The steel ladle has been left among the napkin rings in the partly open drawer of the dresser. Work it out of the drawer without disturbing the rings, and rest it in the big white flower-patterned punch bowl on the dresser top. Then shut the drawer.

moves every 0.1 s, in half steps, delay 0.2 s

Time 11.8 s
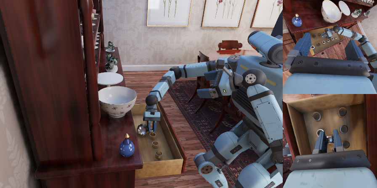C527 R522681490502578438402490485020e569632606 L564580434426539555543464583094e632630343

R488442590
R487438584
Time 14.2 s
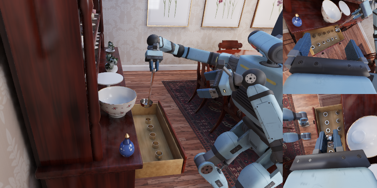C527 R522596520505578438402492483020e573596626 L564580434426539555543464583094e632630343

R490398499498498504500
R476406498498498504500
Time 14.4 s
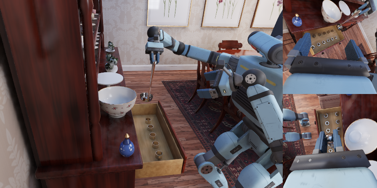C527 R522587520505578438402492482020e573591624 L564580434426539555543464583094e632631343

R460414495498496504500
R440434493498496504500
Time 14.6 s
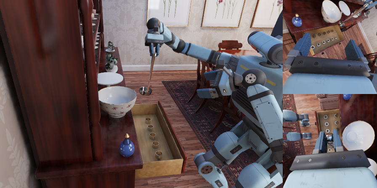C527 R520573520505578437402490481020e571586621 L564580434426539555543464583094e631630344

R425456490498496504500
R416478491
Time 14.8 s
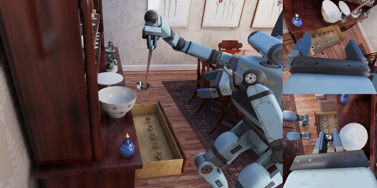C527 R515564520505577437403489479020e570581615 L564580434426539555543464583094e632630343

R413494490498498501500
R413508490499498503500
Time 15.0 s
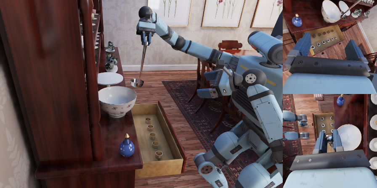C527 R506560519506577436403488477020e567578608 L564580434426539555543464583094e632630343

R416524491499498503500
R428548491
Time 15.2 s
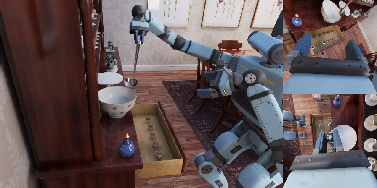C527 R499560518506576436404488476020e565575600 L564580434426539555543464583094e632630344

R443570494499500503500
R461588497
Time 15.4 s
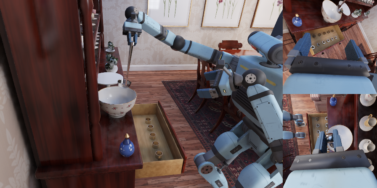C527 R488563517506576435404487475020e563574592 L564580434426539555543464583094e631630344

R479596500
R488596500
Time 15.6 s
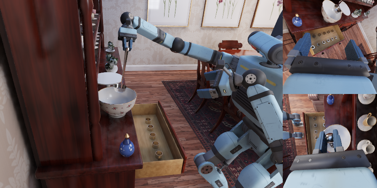C527 R482571517505576435404485475020e561577587 L564580434426539555543464583094e631630344

R491592496
R494582485501500497500e497536506
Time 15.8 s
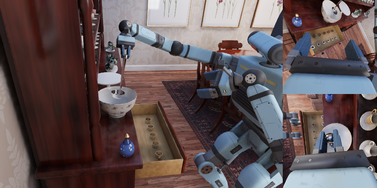C527 R480582516505576435404485475020e560583589 L564580434426539555543464583094e632630343

R497570474
R501552453502500496500
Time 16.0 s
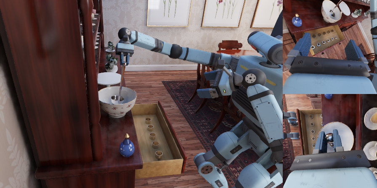C527 R479592516505576435404486475020e560589591 L564580434426539555543464583094e632630343

R503540433503500494500
R503540422503500494500
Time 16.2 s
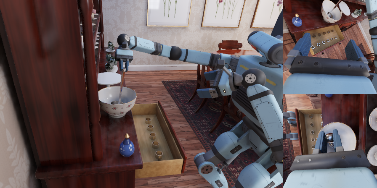C527 R479599512506576435404487475020e560592591 L564580434426539555543464583094e632630343

R498550418502500492500
R494562422504502491500
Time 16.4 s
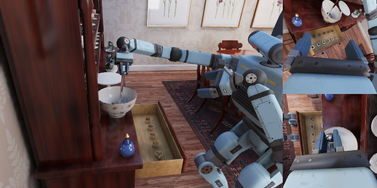C527 R480601504508576436404489475020e558593585 L565580434426539555543464583094e632630343

R493572428504502491500
R496568433502502492500
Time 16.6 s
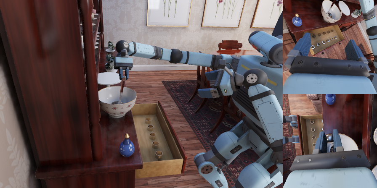C527 R480605494511576436404492474020e558593577 L565580434426539555543464583094e632630343

R502554441501500495500
R506542455501500495500
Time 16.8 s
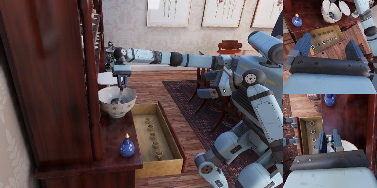C527 R479614487513577437403496475020e557596569 L564580435426539555543464583094e632630343

R502536468
R500528479
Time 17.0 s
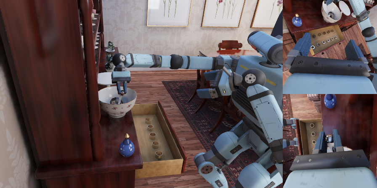C527 R480619481515577438403498475020e557598562 L564580434426539555543464583094e632630344

R500520488501500497520
R500508493499500498500
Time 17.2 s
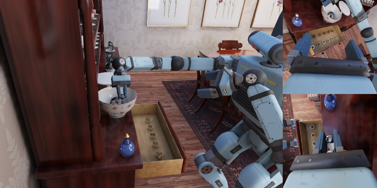C527 R480623478515577438403499475020e558599558 L565580434426539555543464583094e632630343

hold
hold
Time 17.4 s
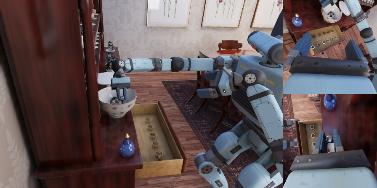C527 R480625476516577438403500475030e558600556 L564580434426539555543464583094e632630343

hold
R500500500
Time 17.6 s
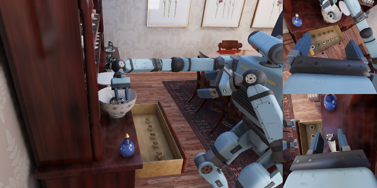C527 R480624476516577438403500475040e558600556 L564580434426539555543464583094e632630343

hold
hold
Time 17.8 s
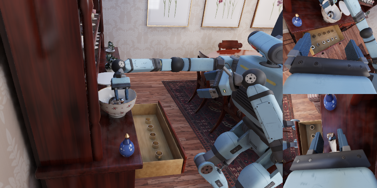C527 R480624476516576438403500475040e558600556 L564580434426539555543464583094e632630343

hold
R497482511
R498464520
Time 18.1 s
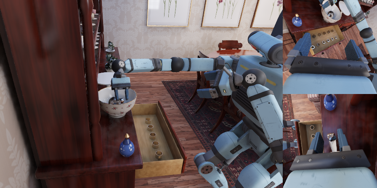C527 R480624476516576438403500475040e558600556 L564580434426539555543464583094e632630343

R509448527503496501500
R525446532506490503500
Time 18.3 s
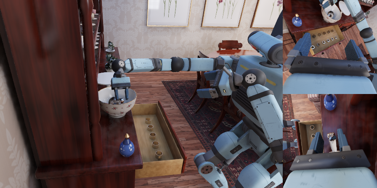C527 R479623477516576438403500475040e558600556 L564580434426539555543464583094e632630343

R556454532508480507500
R585468531512472509500
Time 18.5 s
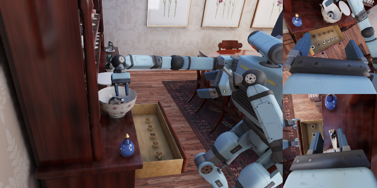C527 R480619479516577438403500475040e558597559 L564580434426539555543464583094e632630343

R596480530515468510500
R593488529516466512496
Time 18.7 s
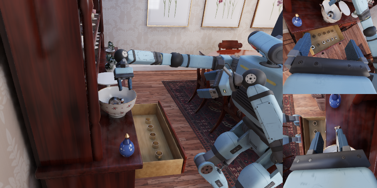C527 R486612483518579442405498467040e557595567 L564580434426539555543464583094e632630343

R585502527516466512500
R575514526515466510493
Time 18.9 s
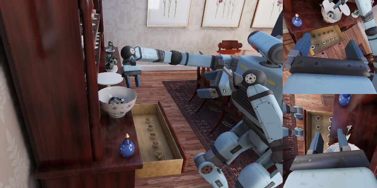C527 R496610487521583449410497457040e557595577 L564580435426539555543464583094e632630343

R566528526517466509500e506496534
R559536526517468509496
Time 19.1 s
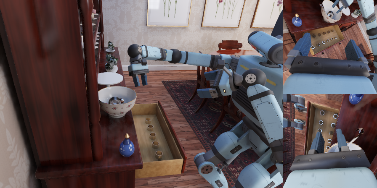C527 R506610489523587457416495445036e558594583 L564580434426539555543464583094e632630343

R558538524515466510500
R558538524515466510496
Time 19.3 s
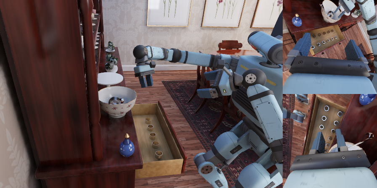C527 R512611492524590463422495437032e559594587 L564580434426539555543464583094e631631344

R558540524515468510500
R556540525515468510496
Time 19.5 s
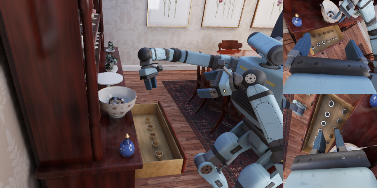C527 R520616495524593474433497426028e559595590 L564580434426539555543464583094e631631344

R555540526516468512500
R555538526516468512496
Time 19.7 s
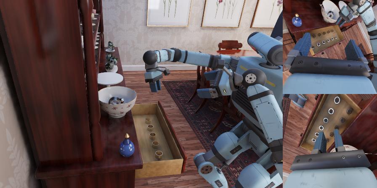C527 R525620497524595481440498420024e560595593 L564580434426539555543464583094e631631344

R556536525515468510500
R555538523517468509496
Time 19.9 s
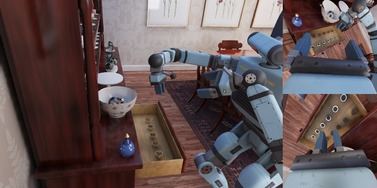C527 R532625500520598491453502412020e561596596 L564580434426539555543464583094e631631344

R554538524518468511500
R554538524516468512497
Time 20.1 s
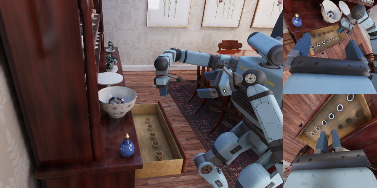C527 R539630503517599499464505407016e561596598 L564580434426539555543464583094e631631344

R553538523515468510500
R550540522515468510500e501496506
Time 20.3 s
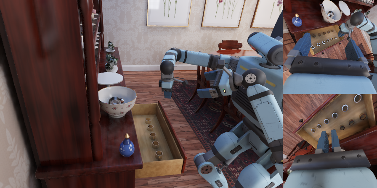C527 R543633505514599506473509404012e561597599 L564580434426539555543464583094e631631344

R547540521515468510500e501484502
R543542519515468510500e501468497
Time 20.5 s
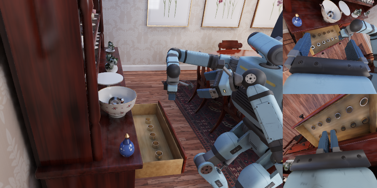C527 R551638508507599515487515402008e562597600 L564580434426539555543464583094e631631344

R538546517516468512500e498476489
R535546517516468512492
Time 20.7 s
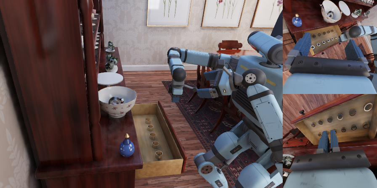C527 R556643511501598521499521402008e562595601 L564580434426539555543464583094e631630344

R532550516515468510500
R527552514515468510500
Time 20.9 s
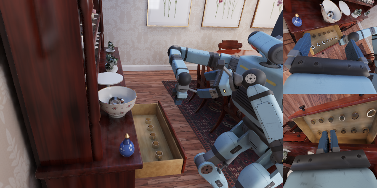C527 R560648512493596526510527404008e562592600 L564580434426539555543464583094e632631343

R523554512515468510500
R522556510515468510500
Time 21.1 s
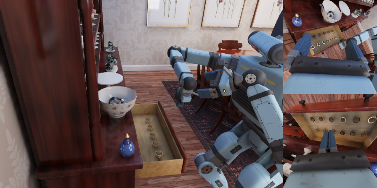C527 R564653514486594531520533408000e561593598 L564580434426539555543464583094e632630343

R518558508514468513500
R514560508514468513500
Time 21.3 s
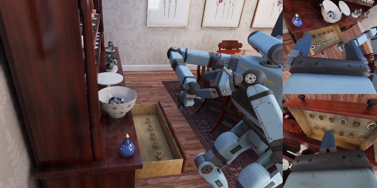C527 R567659516478592534530539413000e561595596 L564580434426539555543464583094e632630343

R511560507515468510500
R510562506515468510500
